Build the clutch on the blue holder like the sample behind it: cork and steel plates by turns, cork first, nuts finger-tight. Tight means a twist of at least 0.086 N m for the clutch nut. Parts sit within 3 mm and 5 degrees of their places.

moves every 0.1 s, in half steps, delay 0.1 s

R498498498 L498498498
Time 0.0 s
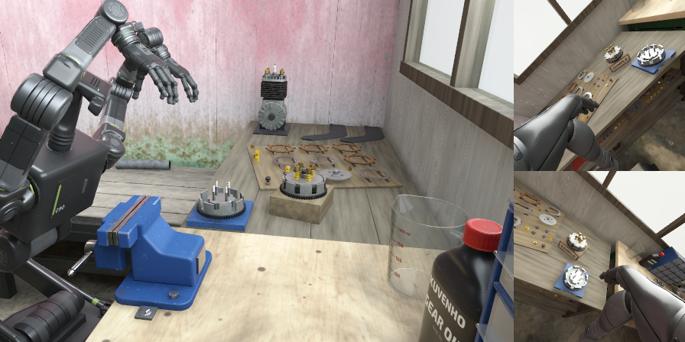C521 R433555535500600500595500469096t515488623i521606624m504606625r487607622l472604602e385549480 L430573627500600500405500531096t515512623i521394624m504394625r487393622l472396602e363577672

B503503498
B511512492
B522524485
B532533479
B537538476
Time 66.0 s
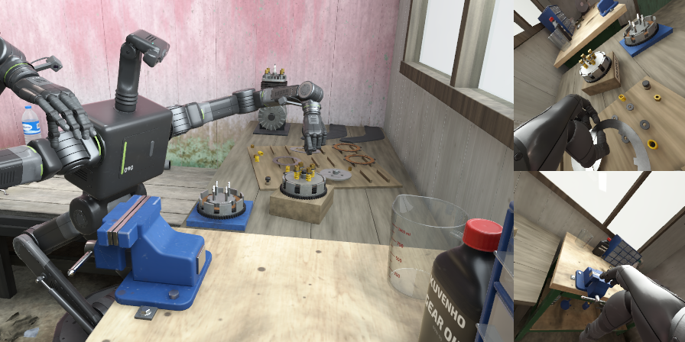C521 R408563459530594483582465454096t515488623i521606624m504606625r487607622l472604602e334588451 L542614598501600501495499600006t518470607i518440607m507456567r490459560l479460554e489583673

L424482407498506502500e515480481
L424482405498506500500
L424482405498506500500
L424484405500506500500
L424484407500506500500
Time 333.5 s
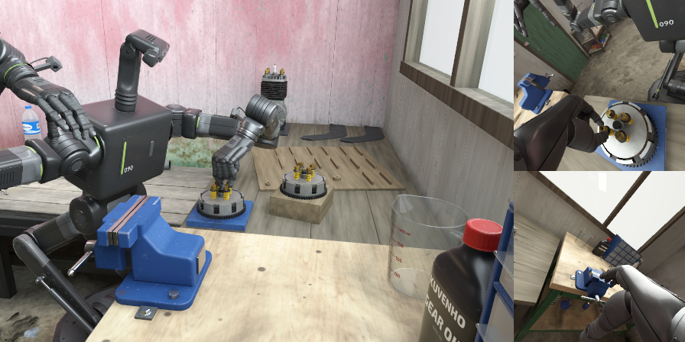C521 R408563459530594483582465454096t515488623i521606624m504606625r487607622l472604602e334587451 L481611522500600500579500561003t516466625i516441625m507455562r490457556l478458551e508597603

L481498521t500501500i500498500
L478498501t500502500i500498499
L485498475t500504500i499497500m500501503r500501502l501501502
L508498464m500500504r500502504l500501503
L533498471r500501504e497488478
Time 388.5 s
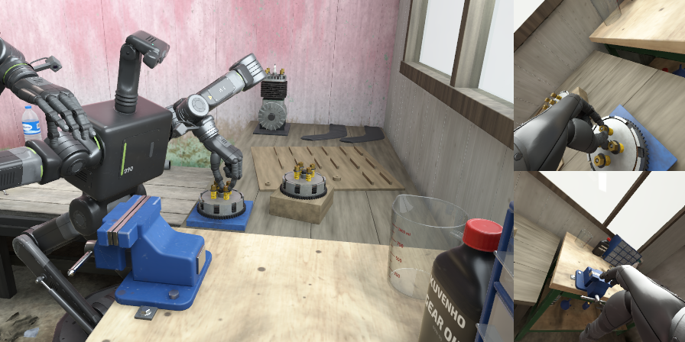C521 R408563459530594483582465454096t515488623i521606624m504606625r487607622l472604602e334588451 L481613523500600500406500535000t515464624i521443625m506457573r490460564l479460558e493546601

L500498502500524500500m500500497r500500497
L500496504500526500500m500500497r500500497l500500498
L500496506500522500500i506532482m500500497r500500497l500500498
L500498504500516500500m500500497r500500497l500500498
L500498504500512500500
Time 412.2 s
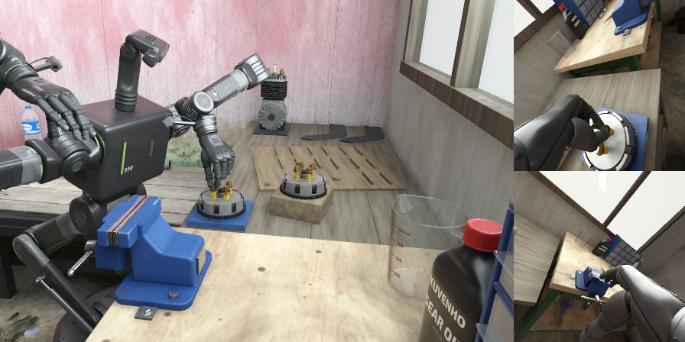C521 R408563459530594483582465454096t515488623i521606624m504606625r487607622l472604602e334588451 L473613524500600500440500580000t520464624i516443625m507455563r490457556l478458551e496547612

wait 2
Lt497463480i508537478
hold
Lt497480492i504520491
L498496502t501500500i500501500
Lt500501500i500499500
L498496502t500501500i499499500
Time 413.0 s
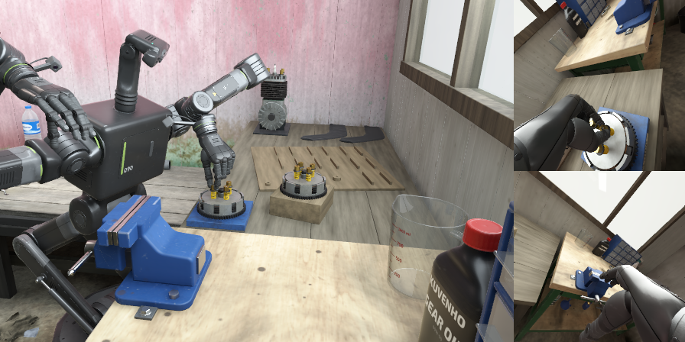C521 R408563459530594483582465454096t515488623i521606624m504606625r487607622l472604602e334588451 L473612524500600500437500578003t521466625i516441626m507455563r490457556l478458551e496546611

Lt499501499i499499499
L500494502t499502499i499498499
L502486506498494500500t497505500i499496500m500501504r500502504l501502502
L508472510498480500500t496504500l500501502
L517468517500458500500t497502500i500499500m500501508r500502507l500502505
L527480525500430500500t497500500e467460479
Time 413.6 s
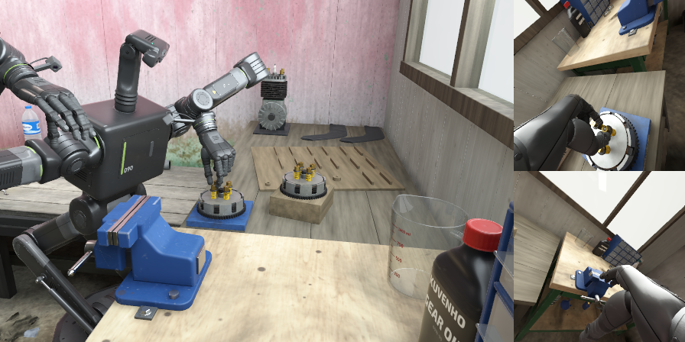C521 R408563459530594483582465454096t515488623i521606624m504606625r487607622l472604602e334588451 L474609525500600499431500572009t517470624i515436626m507456566r490459559l478459553e494544611

L535492530500414500500e465462468
L537498530500410500500m499500502r500500502l501500502e466468463
L531508527500426500500m499500502r500500502
L519528517502454500500m500500502r500500502l500500502
L506532510502480500500m500500502r500500502l500500502
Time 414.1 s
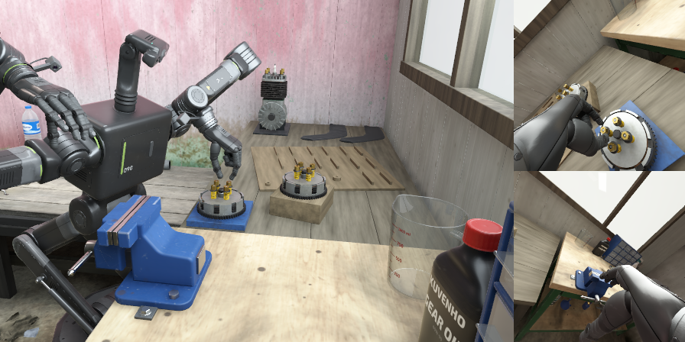C521 R408563459530594483582465454096t515488623i521606624m504606625r487607622l472604602e334588451 L481609531500600499401500515008t515470624i515437625m506457572r490459565l479461558e488538604

hold
hold
L500498502
hold
Lt500498500i500502500
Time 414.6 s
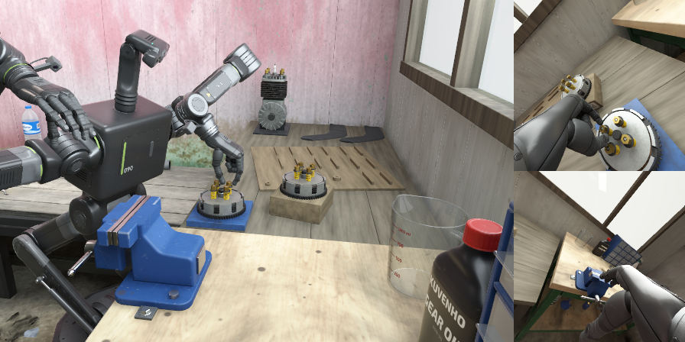C521 R408563459530594483582465454096t515488623i521606624m504606625r487607622l472604602e334587451 L482612531500600500401500510008t515470624i515437625m506457574r490459566l478461559e488539603

Lt500495500i500504500
Li500505500
Lt500496500i501505500
Lt500501500i501505500
L500498502498502500500t500493498i501508498r500500499
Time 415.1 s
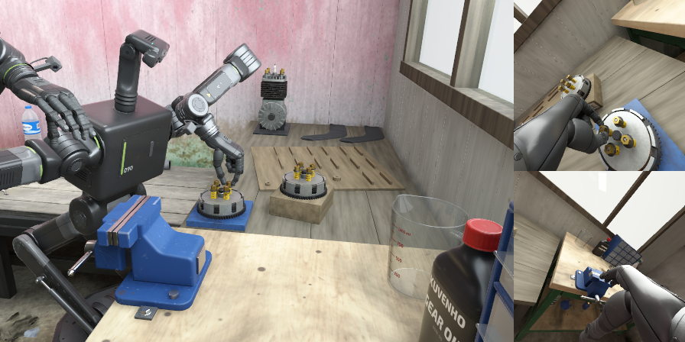C521 R408563459530594483582465454096t515488623i521606624m504606625r487607622l472604602e334587451 L482612531500600500401500510003t515467625i516441626m506457574r490459566l478461559e488539603

Lt502478491i503521490m500500498r500500497l501500498
L498500504500502500500t504465483i506532481m500500497
L498498504500504500500t505463481i507534480m500500497r500500497l501500497
L498498502500506500500m500500497r500500497
L498498502500510500500m500500497r500500497l500500498
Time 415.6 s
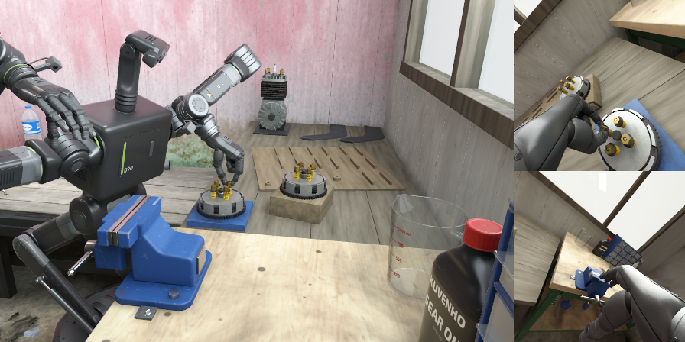C521 R408563459530594483582465454096t515488623i521606624m504606625r487607622l472604602e334588451 L482613531500600500401500513000t515464624i516443625m506457571r490460562l479461556e489539604

L498498502500518500500m500500497r500500497l500500498
L500498504500524500500i507534480m500500497r500500497l500500498
L500498504500528500500
L500498504500528500500m500500497r500499497l500499498
L500498504500528500500e509506526
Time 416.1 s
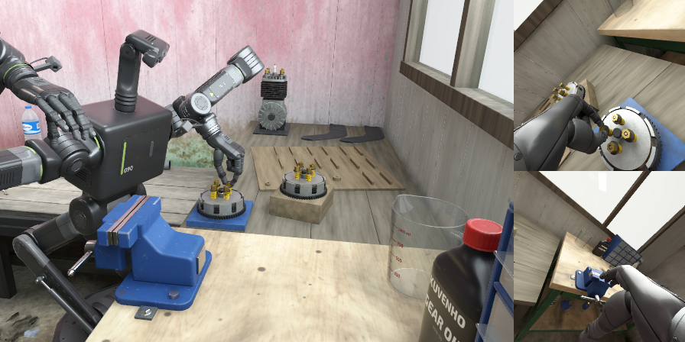C521 R408563459530594483582465454096t515488623i521606624m504606625r487607622l472604602e334588451 L482613531500600500405500530000t515464624i516443625m506456567r490460559l479460554e491541607

L500498504498526500500t505464481m500500497l500499498
L500498504498526500500
L500498504500528500500m500499498r499499499l500499499
L500498504500528500500
L500498502500526500500
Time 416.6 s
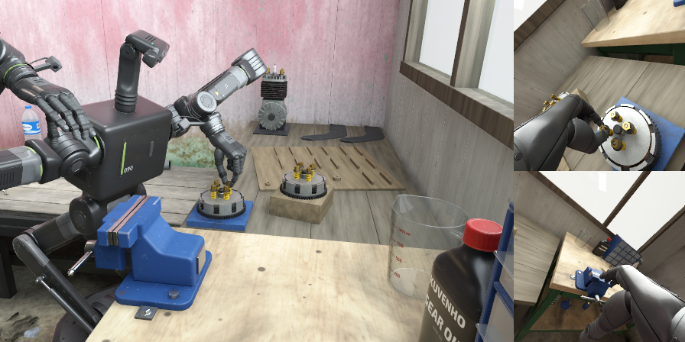C521 R408563459530594483582465454096t515488623i521606624m504606625r487607622l472604602e334588451 L482613532500600500414500551000t518464624i516443625m506456563r490458556l478459551e494543614

L500498502500526500500
L500498502500528500500
L498498502498528500500t501465482r500499499
L500498502498528500500e507512524
L500498502500526500500
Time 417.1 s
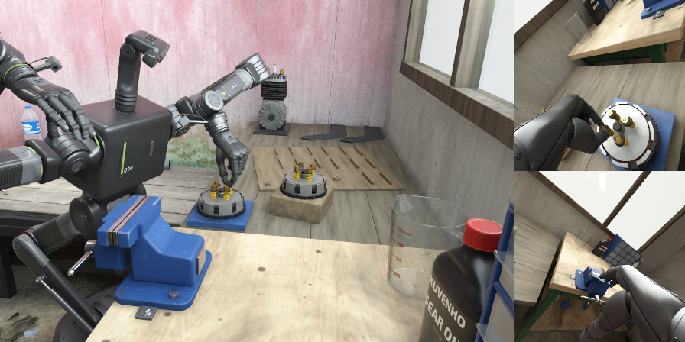C521 R408563459530594483582465454096t515488623i521606624m504606625r487607622l472604602e334588451 L483613531500600499430501571000t519464624i516443625m506455563r490457556l478458551e497548621

L498498502500526500500
L498498502500520500500t498465482
L498498502500514500500
L498498502500510500500
L498498502498510500500
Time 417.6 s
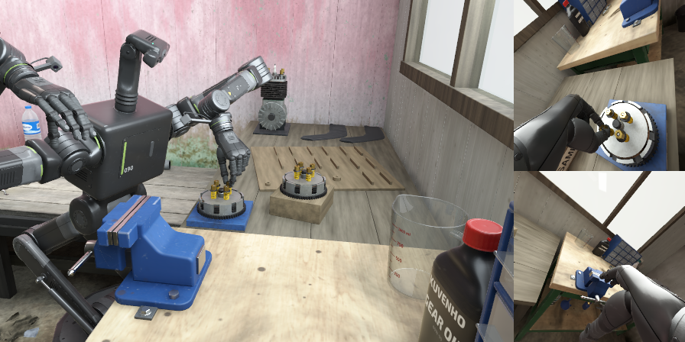C521 R408563459530594483582465454096t515488623i521606624m504606625r487607622l472604602e334588451 L483613532501600500441500581000t521464624i516443625m506455563r490457556l478458551e498550624

L498498502500498500500
Lt496465482i508535479
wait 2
Lt495465482i507535479
Lt497477490i505524488
L498496502t499494498i501506498
Lt500501500i500499500
Lt500502500i500499500
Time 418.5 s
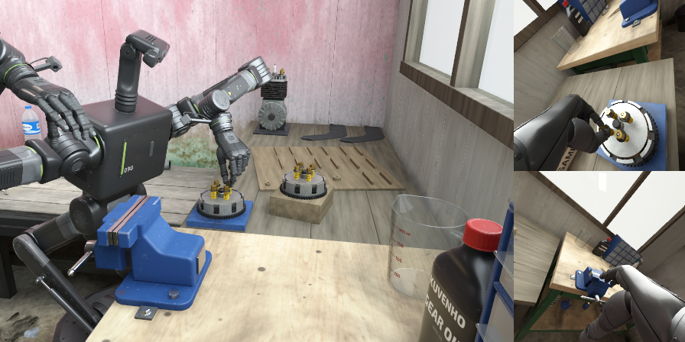C521 R408563459530594483582465454096t515488623i521606624m504606625r487607622l472604602e334588451 L483613532501600500441500580001t521465624i516442625m506455563r490457556l478458551e498550624

L500494502t500502500i500499500
Lt500502500i500499500
L500488504t498507500i499494499m500500502r500501502l500501501
L500470504t496509500i499490499m500503504r500502506l500500503
L504450510t496507500i500492500m500501507r500501504l500501503
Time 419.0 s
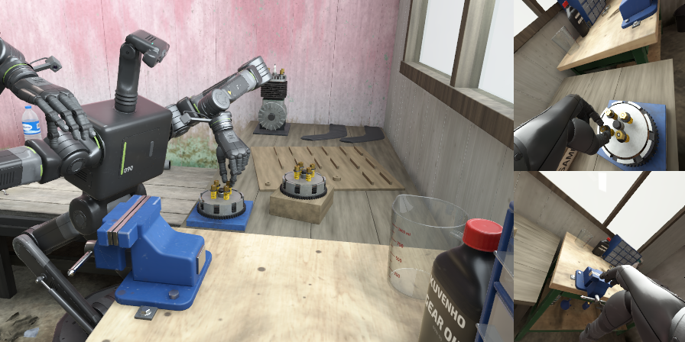C521 R408563459530594483582465454096t515488623i521606624m504606625r487607622l472604602e334588451 L483611532500600500441500581009t520470624i515437625m507455564r490458557l478459552e498549625

L521434525t496504500m500500504r500501503l501502506
L540432546m500499506r500501505e489498563
L555438564m500500502l500500503e490508583
L559454569m500500502r500500504l500500502e492520582
L549468558m500500502e495522564
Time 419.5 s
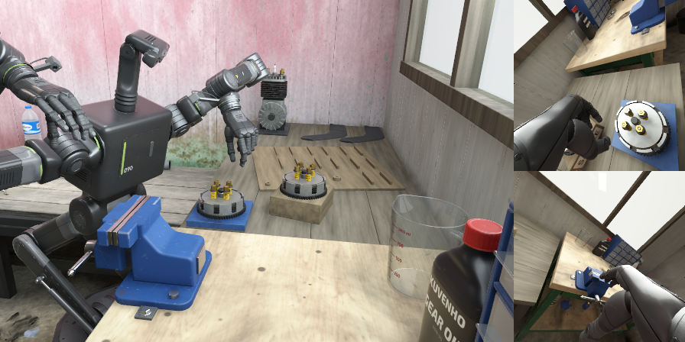C521 R408563459530594483582465454096t515488623i521606624m504606625r487607622l472604602e334588451 L489598539501600500441500581017t516476624i516430625m507457571r490460564l478461558e496549636

L536478542e496518544
L517486521500500500500m500500502e497506522
hold
hold
hold
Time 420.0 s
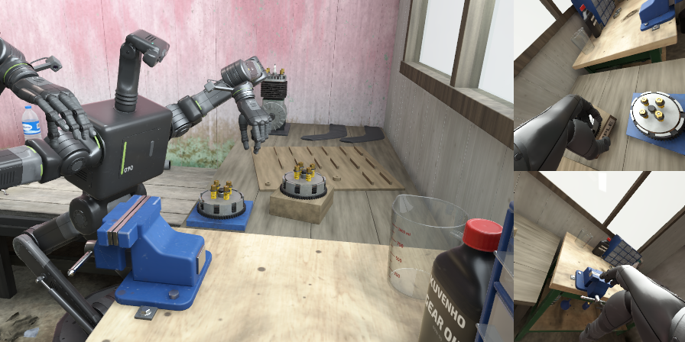C521 R408563459530594483582465454096t515488623i521606624m504606625r487607622l472604602e334588451 L497593548500600500441500581017t515476624i516430625m507457574r490460566l478461559e495552646

hold
hold
hold
hold
hold
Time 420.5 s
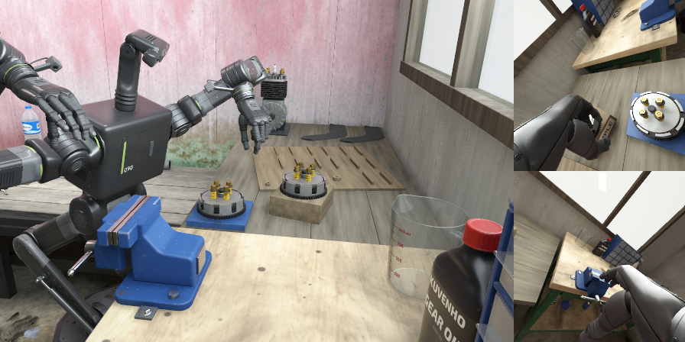C521 R408563459530594483582465454096t515488623i521606624m504606625r487607622l472604602e334588451 L497593548500600500441500581017t515476624i516430625m507457574r490460566l478461559e495552646

hold
hold
hold
hold
hold
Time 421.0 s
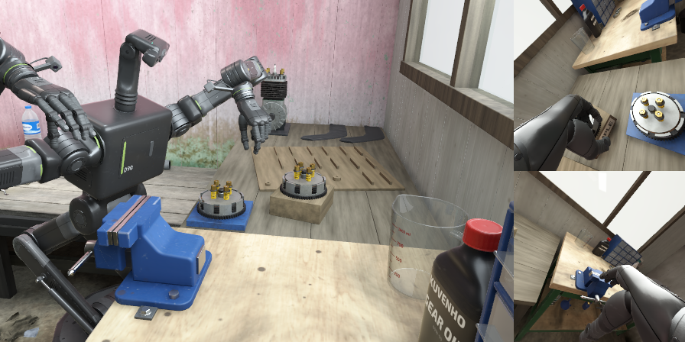C521 R408563459530594483582465454096t515488623i521606624m504606625r487607622l472604602e334588451 L497593548500600500441500581017t515476624i516430625m507457574r490460566l478461559e495552646

done
